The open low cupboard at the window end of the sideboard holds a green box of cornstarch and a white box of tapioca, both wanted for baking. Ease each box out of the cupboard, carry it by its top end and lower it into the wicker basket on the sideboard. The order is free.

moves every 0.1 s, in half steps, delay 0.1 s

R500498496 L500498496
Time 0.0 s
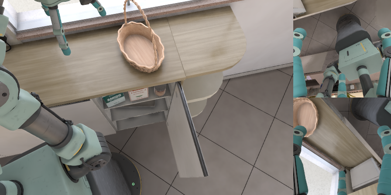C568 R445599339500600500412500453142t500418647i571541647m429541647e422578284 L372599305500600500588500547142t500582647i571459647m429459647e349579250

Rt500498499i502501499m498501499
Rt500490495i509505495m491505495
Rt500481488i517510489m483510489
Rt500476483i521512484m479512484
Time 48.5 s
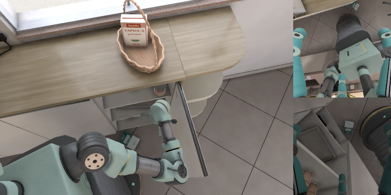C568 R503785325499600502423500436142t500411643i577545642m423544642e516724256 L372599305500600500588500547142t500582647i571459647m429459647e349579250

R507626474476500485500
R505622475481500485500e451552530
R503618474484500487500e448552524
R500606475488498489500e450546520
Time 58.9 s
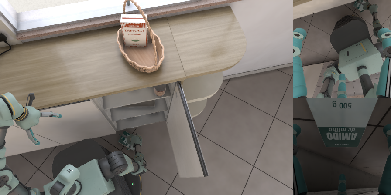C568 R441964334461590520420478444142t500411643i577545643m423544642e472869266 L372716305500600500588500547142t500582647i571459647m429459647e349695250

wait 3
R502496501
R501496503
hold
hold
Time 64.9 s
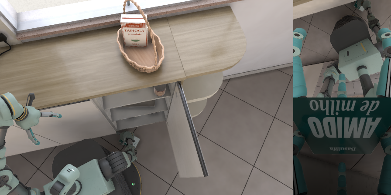C568 R426974343463591519420479444118t500422647i562540647m457524649e457870283 L372716305500600500588500547142t500582647i571459647m429459647e349696250

R545452488498496495500
R548454488498494495500
R550458489i487479503
R551462487498494495500
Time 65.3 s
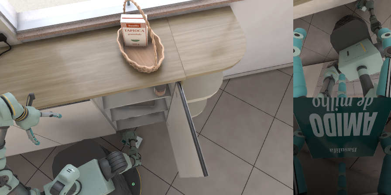C568 R434967341464592517421480442118t500422647i562540648m457524649e465870276 L372716305500600500588500547142t500582647i571459647m429459647e349695250

R552466485
R553468486498494495500
R554472484
R555472487498494495500
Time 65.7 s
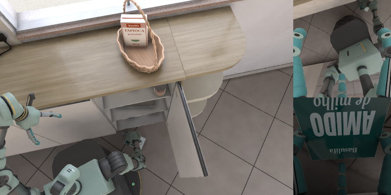C568 R443962339466593515423481440118t500422647i561540648m457524649e473869272 L372716305500600500588500547142t500582647i571459647m429459647e349695250

R552476488498496495500
R550480489497496494500t499510503i487479503e527492492
R542484491
R532488492497498496500
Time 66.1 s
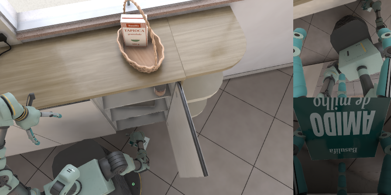C568 R452959336467593514423482438118t500422647i562540648m457524649e478867269 L372716305500600500588500547142t500582647i571459647m429459647e349695250

R520492497499498497500
hold
hold
R501494498500500496500
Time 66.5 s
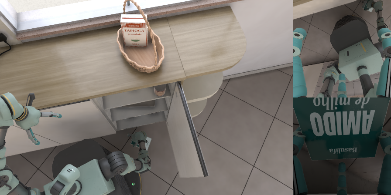C568 R454959336467593513424482438118t500421647i562539648m457524649e480866269 L372716305500600500588500547142t500582647i571459647m429459647e349695250

hold
hold
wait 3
R500496500
R499498497
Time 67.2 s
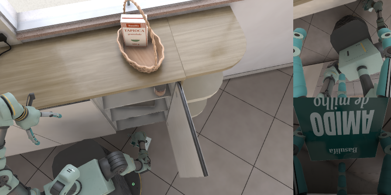C568 R454959336468594514424483438118t500421647i562539648m457524649e480866269 L372716305500600500588500547142t500582647i571459647m429459647e349695250

hold
hold
hold
R502488501t499512503i485478503m502499500
R503482499498500499500t499513503i483476503m504498500
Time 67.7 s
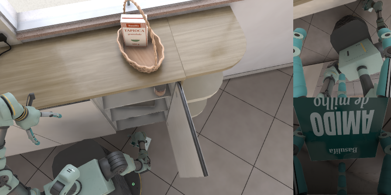C568 R454959336468594513424483438118t500421647i562539648m457524649e480866269 L372716305500600500588500547142t500582647i571459647m429459647e349695250

R503474499500502500500t499513503m504498500
R505470496501502503500t499513503
R505464496503504504500t499513503
R509458496502506505500t499513503i484476502
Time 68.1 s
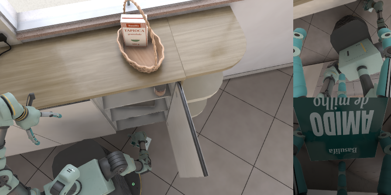C568 R454956335466593514424482438114t500422647i561539648m461522649e482865266 L372716305500600500588500547142t500582647i571459647m429459647e349695250

R511452492502508508500t499513503
R513446493505508512500t499513504
R515442490506510515500t499514504i486476502e528484461
R517436489508512518500t499514504
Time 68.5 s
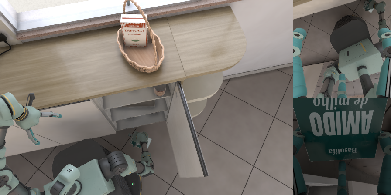C568 R456948334461591518422478441114t500421646i560539648m461522649e487863261 L372716305500600500588500547142t500582647i571459647m429459647e349695250

R519432486509514521500t499514504
R522428485510516524500t499514504
R527424485512518525500t499514504
R528418481512520527500t498514504e526470437
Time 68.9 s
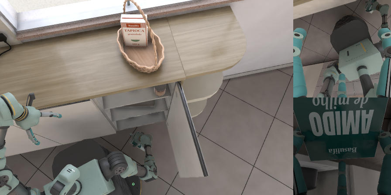C568 R459937333452584526421471447115t500420646i561538648m461522649e493858252 L372716305500600500588500547142t500582647i571459647m429459647e349695250

R530408478514524528500t498514504e520468427
R532398474517526528500t498514504
R537386475520528525500t498514504
R538378473522528521500t498514504
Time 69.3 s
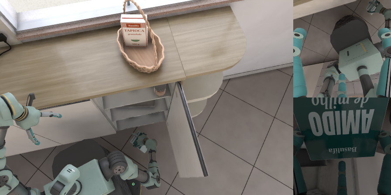C568 R464922329443572541419462455115t500420646i562537648m461522649e496852238 L372716305500600500588500547142t500582647i571459647m429459647e349695251

R538372477524526518500t498514504
R537370482525526516500t498514504i483478503e491460417
R538370489526524519500t498514504
R538372493527524522500t498514504
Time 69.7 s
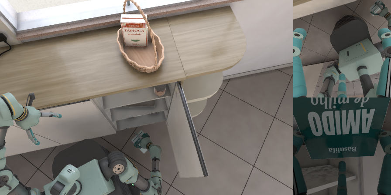C568 R470900326444558559417458462116t500420646i563537648m461522649e495845223 L372716305500600500588500547142t500582647i571459647m429459647e349696251

R536372497529522523500t498514504
R535372499530520524500t498514504i481479503
R532370500530514524500t499514504
R529370498528510524500t499514504
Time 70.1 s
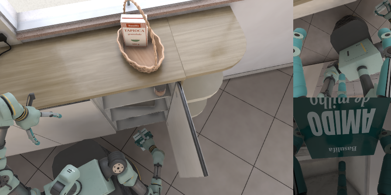C568 R477879327446539575419453465116t500420646i564537648m461522649e493841215 L372716305500600500588500547142t500582647i571459647m429459647e349696251

R525374496525504521500t499514504
R522380494522502519500t499514504e494494490
R517396494519498515500t499514504e490504497
R513412493516498513500t499514504i480479503e486512504
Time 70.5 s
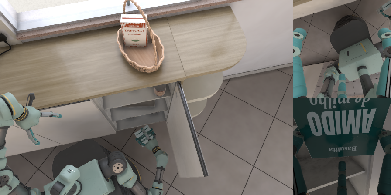C568 R481857326444521580424449461116t500420646i564537648m461522649e492839212 L372716305500600500588500547142t500582647i571459647m429459647e349696251

R509434496511496509500t499514504e489514508
R507452495e492512507
R504472497505498503500e495508504
hold
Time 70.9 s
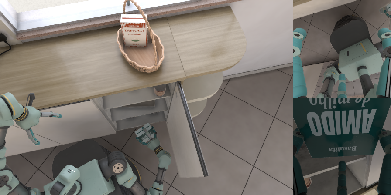C568 R483847326442514580427448456116t500420646i564537648m461522649e490841213 L372716305500600500588500547142t500582647i571459647m429459647e349696251

hold
R499494497
hold
hold
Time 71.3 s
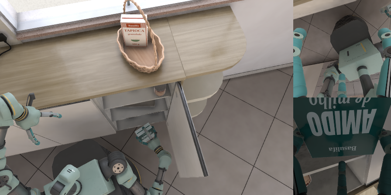C568 R483846326442512580427448455116t500420646i564537648m461522649e490841213 L372716305500600500588500547142t500582647i571459647m429459647e349696251

R499492497499500502500 L499494497
R498488499e502492501 L499490497e502492501
R498480499e502484501 L499482497e501484503
R500470500e499474502 L497474496e496474503
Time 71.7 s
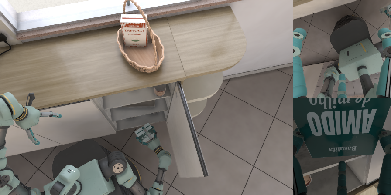C568 R483845325442512580428447456116t500420646i564537648m461522649e490840213 L372715305500600500588500547142t500582647i571459647m429459647e349694251

R499462497e500466500 L497464496e499466502
R501454498e500458500 L499456497e500458500
R499448497t499514504i479480503e500450500 L500448496e502452501
R501440498e503446499 L499442497e518446496
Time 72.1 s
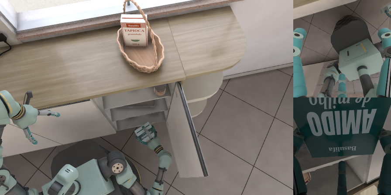C568 R483839325442512580428447456116t500420646i564537648m461522649e490833213 L372709305500600500588500547142t500582647i571459647m429459647e349688251

R499434497e505442498 L499434497e541442488
R499430497e505440498 L499432497e538440489
R499434497e503440499 L500434496e522440494
R498436499e502442501 L497438496e504442500
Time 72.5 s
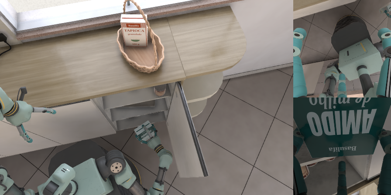C568 R483828325442512580428447456116t500420646i564537648m461522649e491823213 L372698305500600500588500547142t500582647i571459647m429459647e354678249

R498436499e502442501 L496438498e503442499
R498434499e502442501 L497436496e508442498
R501436498e502442501 L500438496e505442498
R501438498e502442501 L500438496e500444500
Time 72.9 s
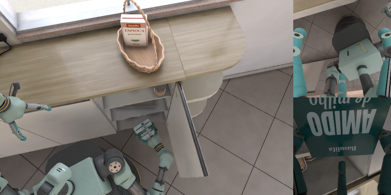C568 R483818326442512580428447456116t500420646i564537648m461522649e491813213 L372688305500600500588500547142t500582647i571459647m429459647e355667249

R499438497e502442501 L499440497e496444503
R499438497e503442499 L496440498e498444504
R499436497e503442499 L496440498e502444501
R499438497e503442499 L499438497e503444499
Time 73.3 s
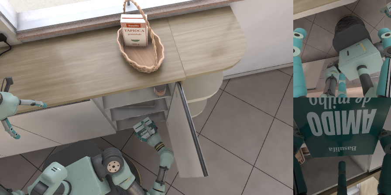C568 R483808326442512580428447456116t500420646i564537648m461522649e491803213 L372678305500600500588500547142t500582647i571459647m429459647e355657249

R499436497i478481503e503442499 L500438496e504444500
R499436497e503442499 L500436496e505444498
R499438497e502444501 L497440496e496444503
R499440497e502444501 L497440496e496444503
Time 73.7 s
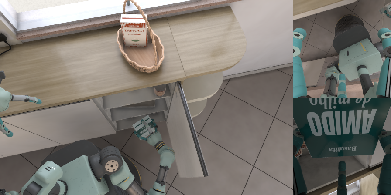C568 R483798326442512580428447456116t500420646i563537648m461522649e491792213 L372668305500600501588500547142t500582647i571459647m429459647e355647249

R499438497e502444501 L497440496e499444502
R498438499e503442499 L499440497e504444500
R499436497e503442499 L500438496e504444500
R499438497e503442499 L500440496e503444499
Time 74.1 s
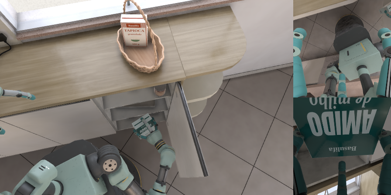C568 R483788326442512580428447456116t500420646i563537648m461522649e491783213 L372658305500600500588500547142t500582647i571459647m429459647e355637249

R499438497e503442499 L497440496e502444501
R499438497e502444501 L497440496e499444502
R499440497e502444501 L497442496e496446503
R499440497e500444500 L499442497e494446503
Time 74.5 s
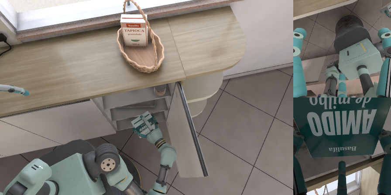C568 R483778326442512580428447456116t500420646i563537648m461522649e491773213 L372648305500600500588500547142t500582647i571459647m429459647e355627249

R499440497e502444501 L499442497e498446504
R499438497e502442501 L499440497e502444501
R499438497e502442501 L498440495e502444501
R499436497e503442499 L498438495e504444497
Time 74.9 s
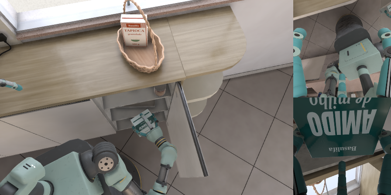C568 R483769326442512580428447456116t500420646i563537648m461522649e491763213 L372638305500600500588500547142t500582647i571459647m429459647e355618249

R499436497e503442499 L498438495e503444499
R499438497e502442501 L498440495e499444502
R499438497e502442501 L497440496e499444502
R499440497e502444501 L497442496e495444504
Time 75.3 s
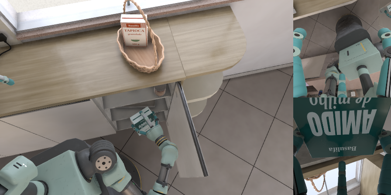C568 R483758326442512580428447456116t500420646i563537648m461522649e491753213 L372628305500600500588500547142t500582647i571459647m429459647e354608249

R499442497e500444500 L499444497e487446507
R499448497e497448501 L500450496e465450515
R499456497e497456501 L497458496e465456513
R497466496e499466502 L496468495e477466508
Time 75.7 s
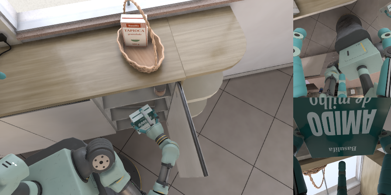C568 R483750326442512580428447456116t500420646i563537648m461522649e490744213 L372619305500600500588500547142t500582647i571459647m429459647e350599250

R497474496e499478502 L497478496e495478502
R499482497e502486501 L500486496e502488501
Re502494501 L501492494
hold
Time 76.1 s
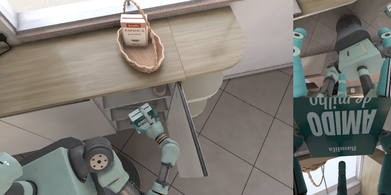C568 R483746326442512580428447456116t500420646i563537648m461522649e490741213 L372616305500600500588500547142t500582647i571459647m429459647e349595251

Ri477481503
hold
hold
R499490497 L498492495e504496502
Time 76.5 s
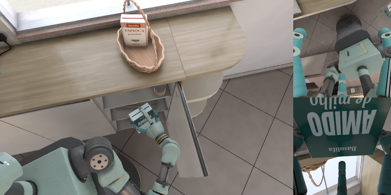C568 R483746326442512580428447456115t500420646i562538648m461522649e490741213 L372616305500600500588500547142t500582647i571459647m429459647e349595251

R499476497e503480499 L498480495e504484502
R499458497e504462500 L498460495e506466501
R500440496e505446498 L497442496e525450496
R500430496e505438498 L497430496e543440489
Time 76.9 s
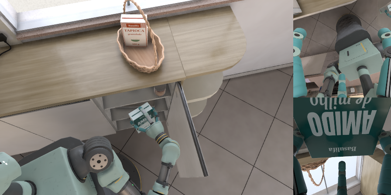C568 R483742326442512580428447456115t500420646i562538648m461522649e491736213 L372612305500600500588500547142t500582647i571459647m429459647e350591250

R497430496e504438500 L497432496e534438492
R499438497e502442501 L500438496e507442499
R499452497e496450503 L500454496e463450514
R497470496i479479503e496468503 L497472496e463468514
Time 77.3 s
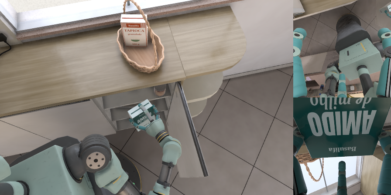C568 R483731326442512580428447456115t500420646i562538648m461522649e491726213 L372601305500600500588500547142t500582647i571459647m429459647e352581250

R496486498e496486503
Re500498500
hold
hold
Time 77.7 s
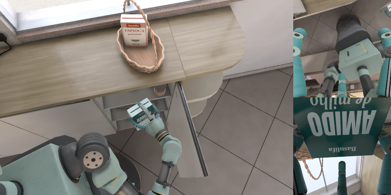C568 R483730326442512580428447456115t500420646i562538648m461522649e490724213 L371599305500600500588500547142t500582647i571459647m429459647e349579251

hold
R497484501
R495472504501498498500
R496454511e525494514
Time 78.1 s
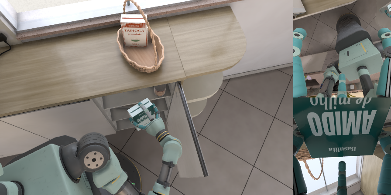C568 R483729326442512580428447456115t500420646i562538648m461522649e491724214 L372599305500600500588500547142t500582647i571459647m429459647e349579251

R498438515501496498500e531496522
R506416519499496497500e545488527
R508396518501496498500e552484533
R514378517501496498500e558480539
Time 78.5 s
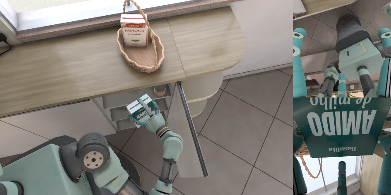C568 R483719329440513579428448454115t500420646i562538648m461522649e498722217 L372599305500600500588500547142t500582647i571459647m429459647e349579251

R513370514e562478545
R511364517502496501500e566478555
R505366521e567478564
R498372529e569474574
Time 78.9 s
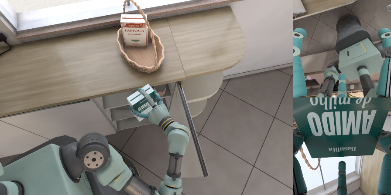C568 R485697332438513578429448453115t500420646i562538648m461522649e509718226 L372599305500600500588500547142t500582647i571459647m429459647e349579251

R490380535e568472583
R483386543502500501500e569466590
R476392548e569456595
R469396556e565456606
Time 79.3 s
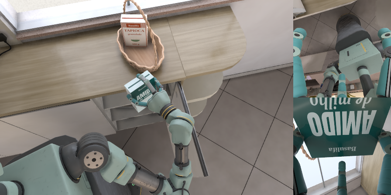C568 R484678339438513577429448452115t500420646i562538648m461522649e521712241 L372599305500600500588500547142t500582647i571459647m429459647e349579251

R466398561504500502500e561448609
R461404567505502503500e552446618
R459412574507504504500e539456620
R458432573510504508500e521474612
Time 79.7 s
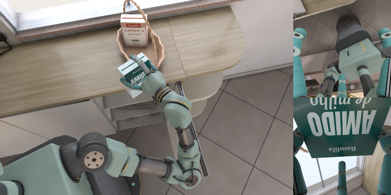C568 R478662351438512578429448451115t500420646i562538648m461522649e530703260 L372599305500600500588500547142t500582647i571459647m429459647e349579250

R460452572513506509500e505494594
R461474567516506513500e494508572
R463486564517506511500e490516560
R466496561513506509500
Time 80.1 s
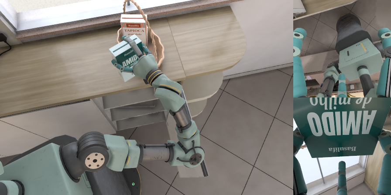C568 R472654364440502580431448450115t500420646i562537648m461522649e530703275 L372599305500600500588500547142t500582647i571459647m429459647e349579250

R470502559511508506500
R474504556507510504500
R476506553505512503500i480479503
R479504550505512503500
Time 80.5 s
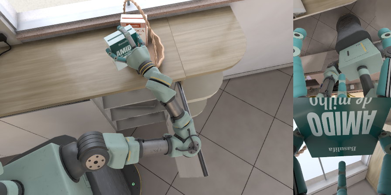C568 R467655375444495583431448450115t500420646i562537648m461522649e529703283 L372599305500600500588500547142t500582647i571459647m429459647e348579250

R480504548504512502500
R481504542502510501500
R485504535502510501500
R488502525
